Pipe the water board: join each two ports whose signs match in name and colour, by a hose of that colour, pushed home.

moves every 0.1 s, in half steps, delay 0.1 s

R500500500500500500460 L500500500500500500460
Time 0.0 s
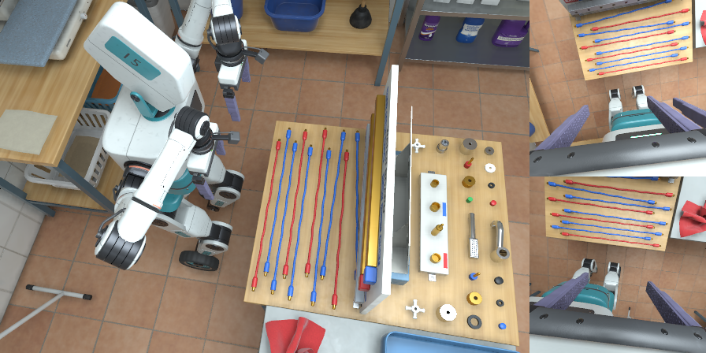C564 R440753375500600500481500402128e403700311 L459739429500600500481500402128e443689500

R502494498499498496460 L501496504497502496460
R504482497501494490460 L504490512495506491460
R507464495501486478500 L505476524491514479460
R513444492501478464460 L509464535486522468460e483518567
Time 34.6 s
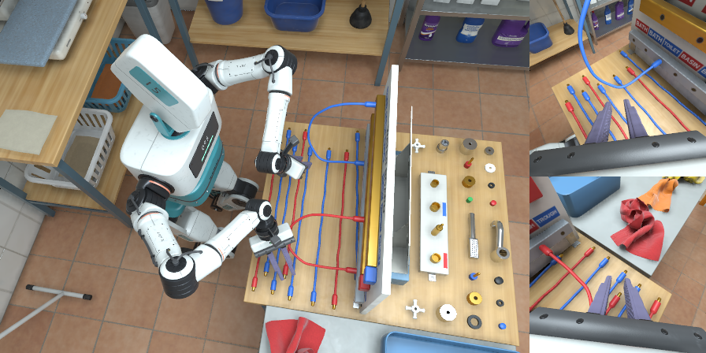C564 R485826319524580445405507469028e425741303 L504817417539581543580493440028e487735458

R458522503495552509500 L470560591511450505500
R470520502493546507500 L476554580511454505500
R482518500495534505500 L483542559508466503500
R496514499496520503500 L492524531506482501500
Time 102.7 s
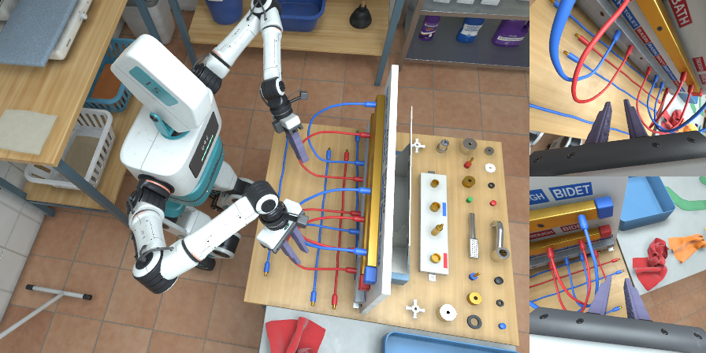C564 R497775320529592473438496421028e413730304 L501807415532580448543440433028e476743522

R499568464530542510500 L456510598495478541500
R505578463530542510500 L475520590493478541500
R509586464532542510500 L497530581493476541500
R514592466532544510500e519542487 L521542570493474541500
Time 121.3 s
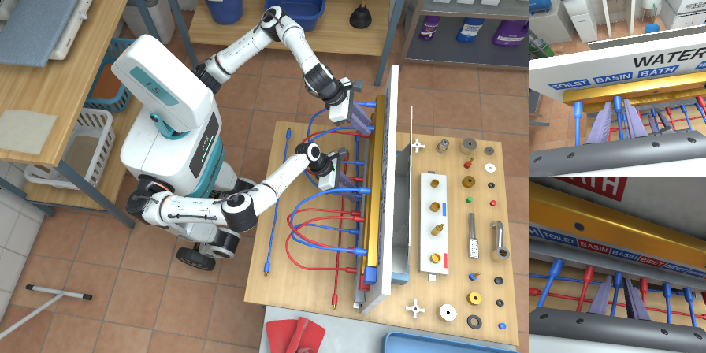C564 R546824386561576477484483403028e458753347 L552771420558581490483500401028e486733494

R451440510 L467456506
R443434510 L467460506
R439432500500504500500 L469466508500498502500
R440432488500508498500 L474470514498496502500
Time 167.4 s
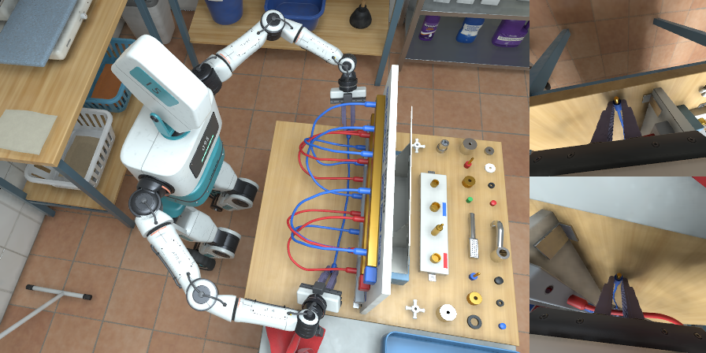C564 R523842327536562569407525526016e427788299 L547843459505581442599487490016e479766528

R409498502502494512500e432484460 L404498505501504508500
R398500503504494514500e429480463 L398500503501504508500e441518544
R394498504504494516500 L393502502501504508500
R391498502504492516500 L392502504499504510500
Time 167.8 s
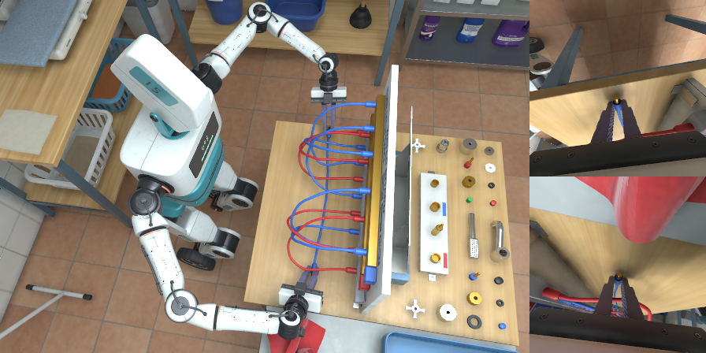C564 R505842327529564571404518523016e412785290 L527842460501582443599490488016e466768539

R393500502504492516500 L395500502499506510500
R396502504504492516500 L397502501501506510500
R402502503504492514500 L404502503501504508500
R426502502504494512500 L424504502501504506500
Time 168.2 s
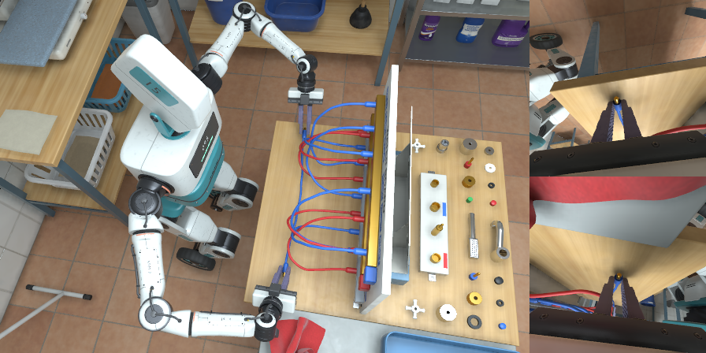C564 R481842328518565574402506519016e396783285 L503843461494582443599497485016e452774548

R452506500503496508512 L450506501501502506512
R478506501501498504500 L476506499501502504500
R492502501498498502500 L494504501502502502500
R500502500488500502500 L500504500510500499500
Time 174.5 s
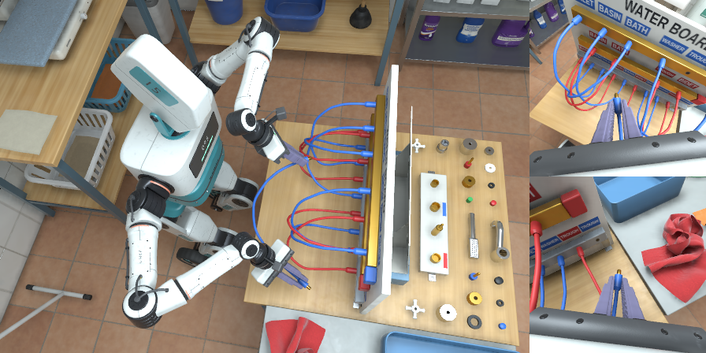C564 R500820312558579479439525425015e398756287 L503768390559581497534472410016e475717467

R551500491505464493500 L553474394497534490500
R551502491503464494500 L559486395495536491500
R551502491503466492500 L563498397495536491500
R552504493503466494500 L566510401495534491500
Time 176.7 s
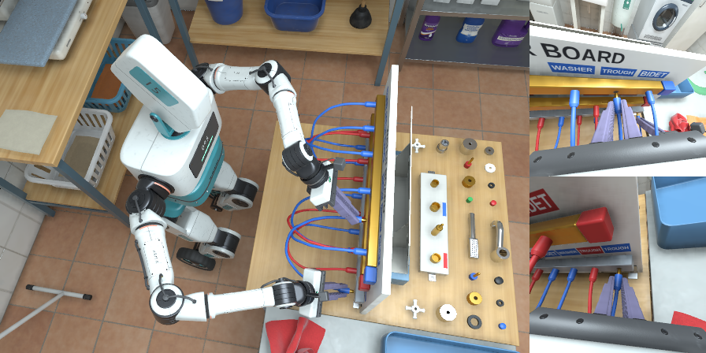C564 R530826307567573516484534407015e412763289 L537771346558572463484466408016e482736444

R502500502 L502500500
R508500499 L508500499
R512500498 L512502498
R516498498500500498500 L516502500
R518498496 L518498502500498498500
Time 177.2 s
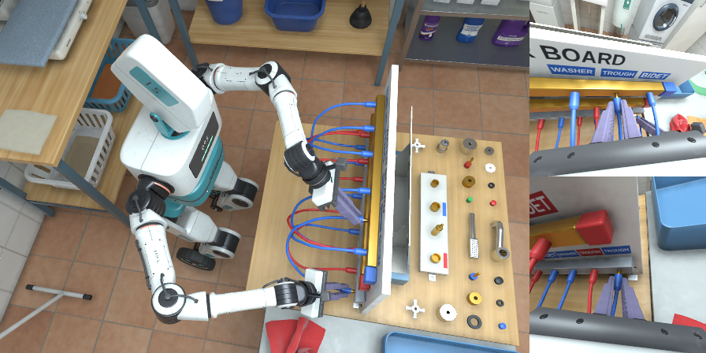C564 R532826307567573516484534407015e413764290 L538771346558573463484466408016e482737443

R516498496499502496500 L516498502
R514498496
hold
hold
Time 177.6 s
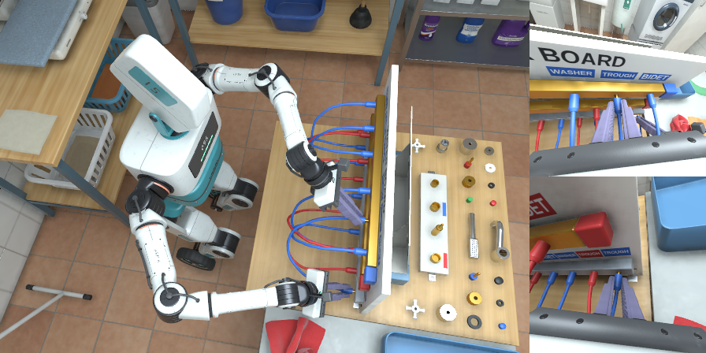C564 R533825307567572515484534407015e414764290 L539771346558573463484466407016e482737442

hold
hold
L523500505488498498500
L529500506476496499500
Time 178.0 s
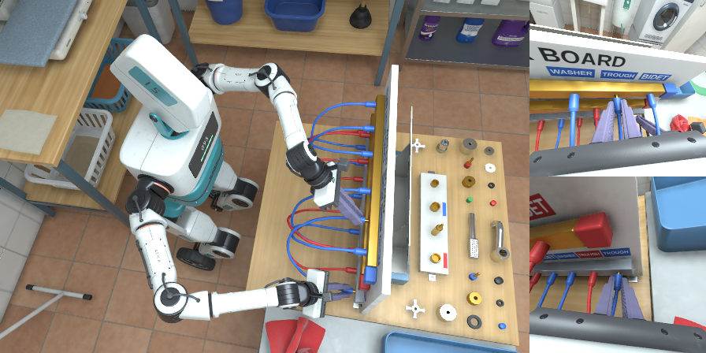C564 R533825307567572515484534407015e414764290 L539771346558572462484465408015e482737442

L536498509470496500500
R512498496498500498500 L538498511470494500500
R518496496488502498500 L540498511487492496500
R523496493477502497500 L544496510507492493500
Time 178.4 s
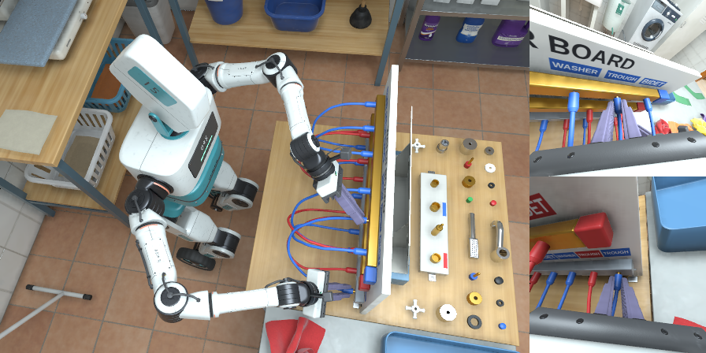C564 R533825307567573514484533407015e415764291 L540772346556565448484447417016e488739453

R531496492471502498500 L544496510521492491500
R535494489471502496500 L544498510525492489500
R537494489487500492500 L544498510511492489500
R539492489507500489500 L544498510493492493500
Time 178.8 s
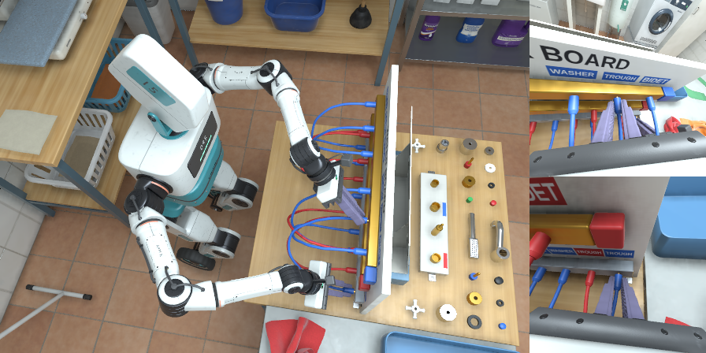C564 R534825307565576500483514403015e419758294 L540771346557571458484460410016e484739445

R539492489521502487500 L544498510487492496500
R537492489522504485500 L544498510491492495500
R537492489508504487500e504504501 L544498510505494491500
R537492489493504491500 L539498509515494490500
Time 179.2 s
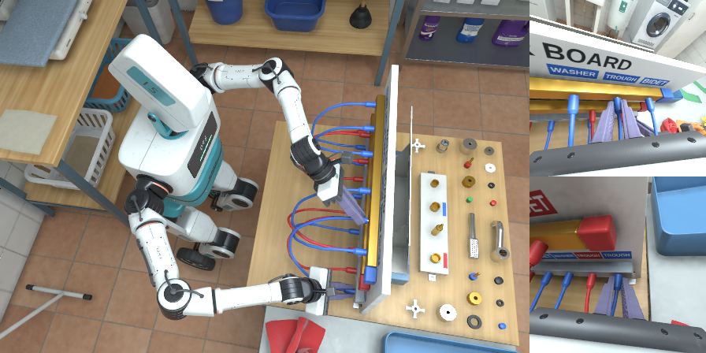C564 R535825306566574511484528405016e418763292 L541771346556569455484455412016e486739448

R537492489487504492500 L529498506515494492500
R537492489489504491500 L519498504511496494500
R537492489503504490500 L506500503506498497500
R535494489515504488500 L498500500502498500500
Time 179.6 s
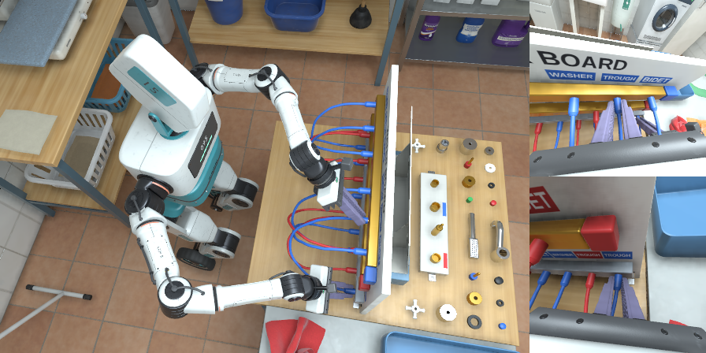C564 R535825306565575508484524404016e418760293 L541771346558572462483465408016e482739442

R525494493515504488500 L496500501
R516496496509502491500 L496500501
R506498501505502493500
R499500504503500496500
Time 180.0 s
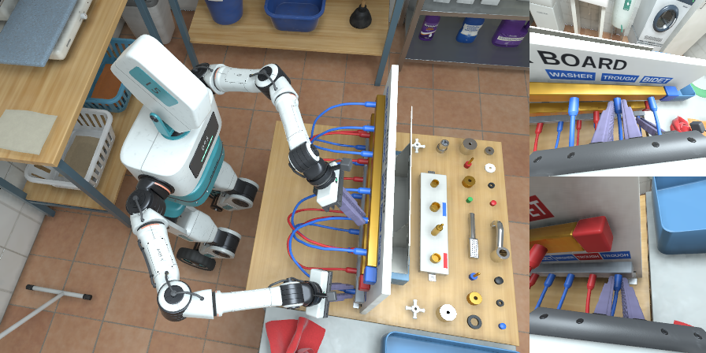C564 R535825306566573515484533407016e417763291 L541771346558572463484465408016e482738442

R497500504502500498500
hold
R494500503 L496500501
R497500504 L496500503
hold
L498500502498500500500
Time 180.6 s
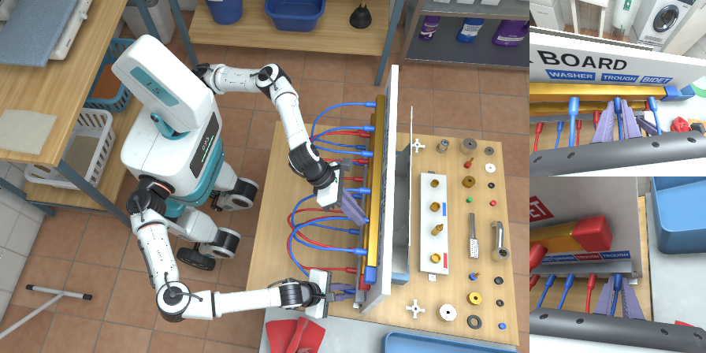C564 R535826306567572515484534407016e415763291 L541771346558572463484465408016e482738442

L506500503490498499500
L517498508478496501500
L526498511470494502500
L534498514470494500500
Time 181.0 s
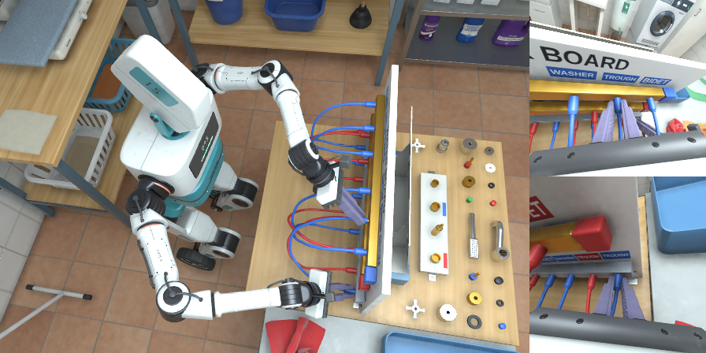C564 R535826306567572515484534407016e416764291 L541772346558569457484458411016e484738447

L538498513488492498500
L540498513507492493500
L542498513523492489500
L542498513527492488500
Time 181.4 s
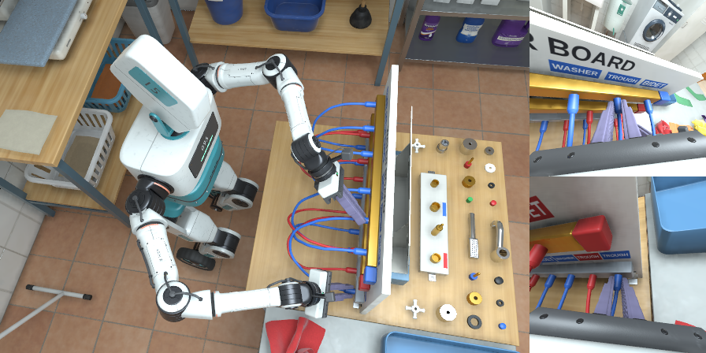C564 R535826306568572515484534407016e416764291 L541771346557566451485449415016e487739451

L542498513511490491500
L542498513493492493500
L542498515487494494500
hold
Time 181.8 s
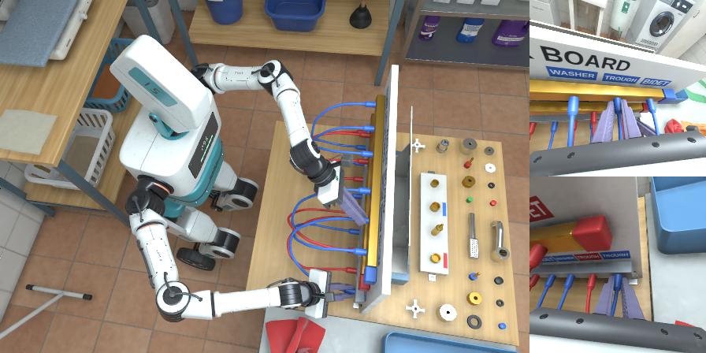C564 R535826306568572515484534407016e416764291 L541771345558569457485457411016e484739446

L542498513505492491500
L540498513515494492500
L530498510517496492500
L517498508511496492500
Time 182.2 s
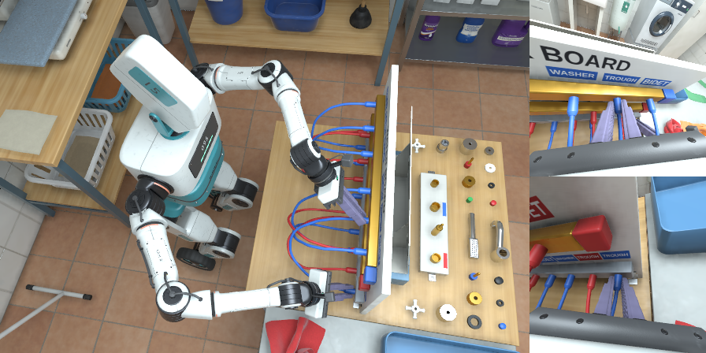C564 R535826306568572515484534407016e416764291 L541772345558571459485460410016e484739444

L505500505505498495500
L494500503504498499500
L492500503
L492500503502500500500
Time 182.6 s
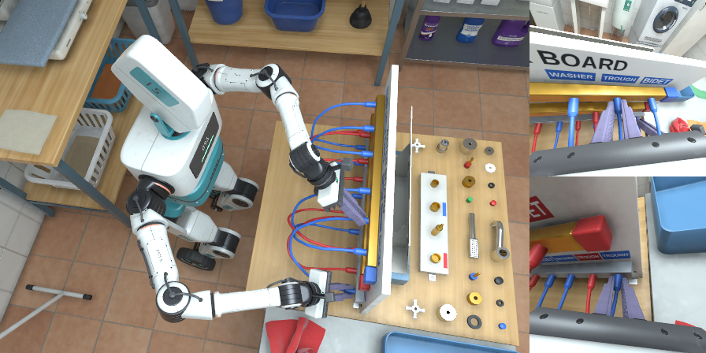C564 R535826306568572515484534407016e415763291 L541772345559572463485465408016e482738442

hold
hold
R494500503500498502512 L492500503502500502512
hold
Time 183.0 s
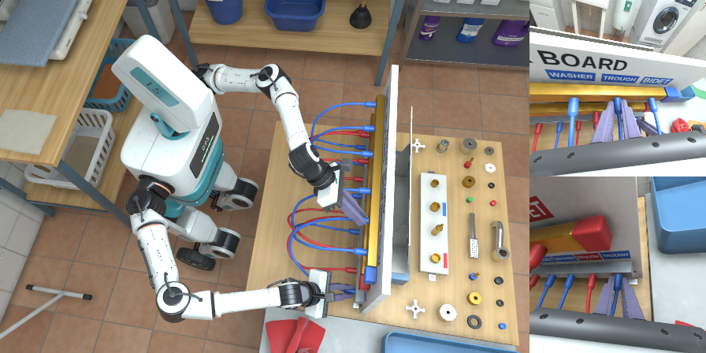C564 R535826306568572515484534407016e415763291 L541772345559571463484465408016e482738442

hold
hold
R496498501500500500500
R500500500
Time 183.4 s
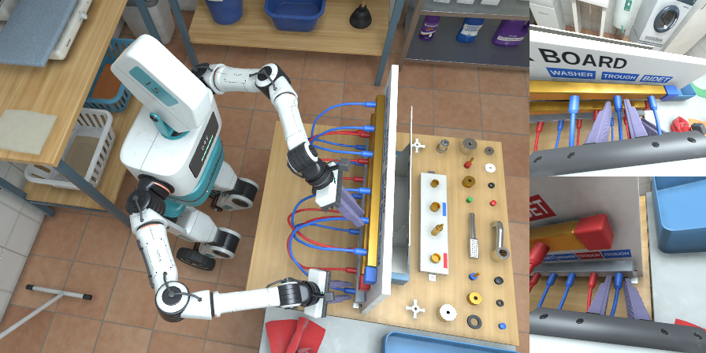C564 R534825307567573515485534407028e415763291 L540772346559572463484465407028e482738442

hold
hold
hold
R496496499 L496496503
R490488497 L491488505
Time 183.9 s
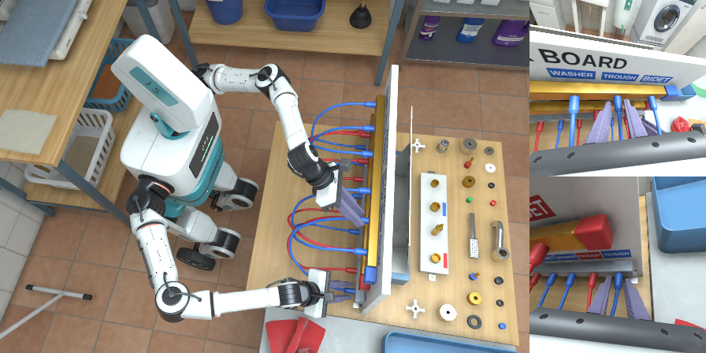C564 R534825307567573515484534407028e415763291 L540772346559572463485466407028e482738442

R475472497 L481474511
R460456499 L470464514
R448442503 L462458517
R442432508498500500500 L457460524502500500500
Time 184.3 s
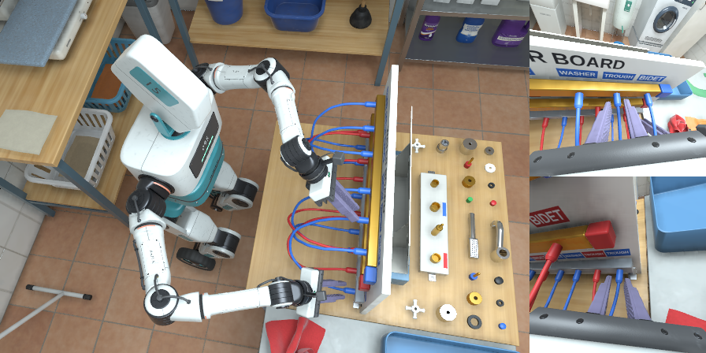C564 R527818306567572515484534407028e409761289 L535765348559572463484466407028e481734444

R439424510492500501500e442472491 L456472546508500499500
R439420512486500504500e449468497 L455488572514500498500
R441422512484500504500e458472500 L456500595516500498500
R445424511482500504500 L457508606518500498500
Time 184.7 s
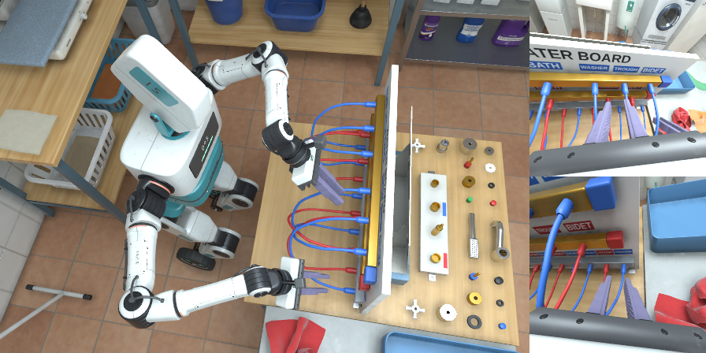C564 R514801309567574510484527405028e396756287 L525760361560573468484472405028e480727453

R447426511482500504500 L458512610518500500500
R447426511484500504500 L458516610518498500500
R449428511484500504500 L458518612518498500500
R449428511484500504500 L458516610518500498500e488486578
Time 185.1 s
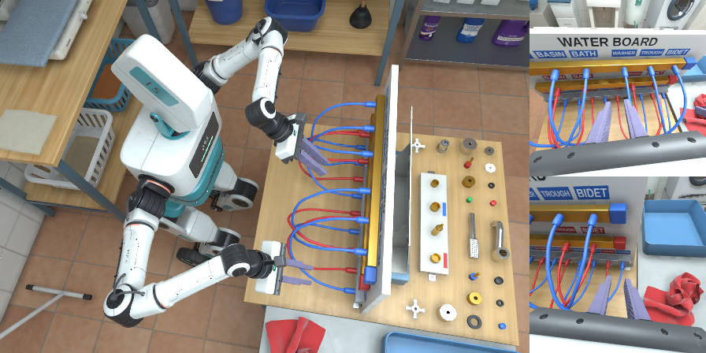C564 R501784311565576500483514402028e389751287 L516763385562575478484485403028e481723472

R451430512484498504500 L460516608518500498500
R453436510484498502500 L463514602518498500500
R467452506488500502500 L473512574514498500500
R480470503492502503500 L482508547508500501500
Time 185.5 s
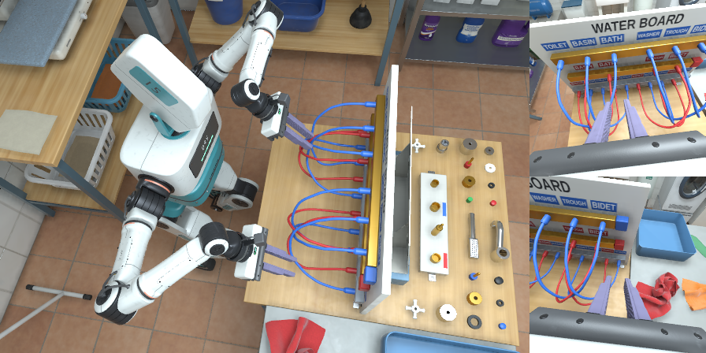C564 R491769313564576491484502401028e385747288 L507766408564576487483497401028e478721489

R492488501496500503500 L491504521
R498496502 L499502506
hold
hold
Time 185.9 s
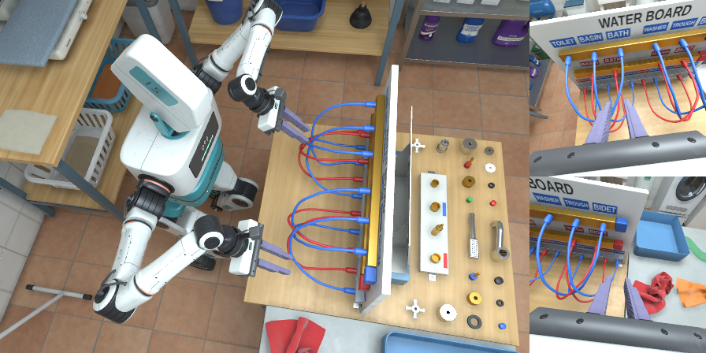C564 R489767314563577489483500401028e385745289 L505767412563576488483499401028e477722493

hold
hold
L500500500
hold
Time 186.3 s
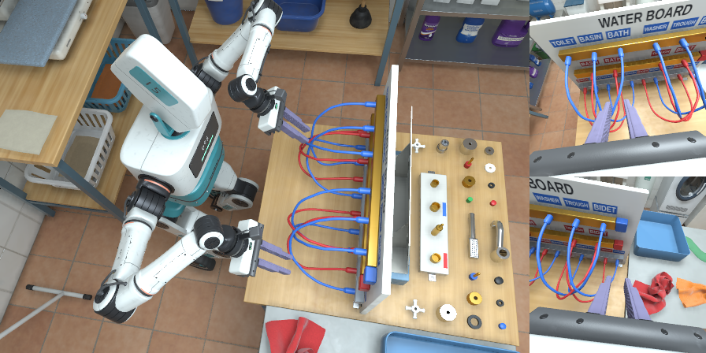C564 R489767314563577489483500401028e385745289 L506767412563577489483499401028e477722493

hold
hold
hold
hold
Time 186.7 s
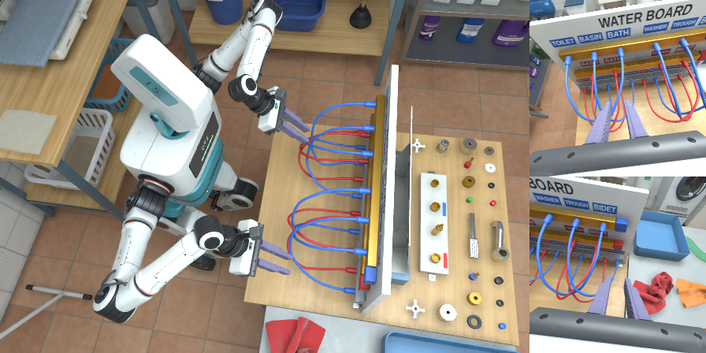C564 R489767314563577489483500401028e385745289 L505767412563577489483499401028e477722493

done
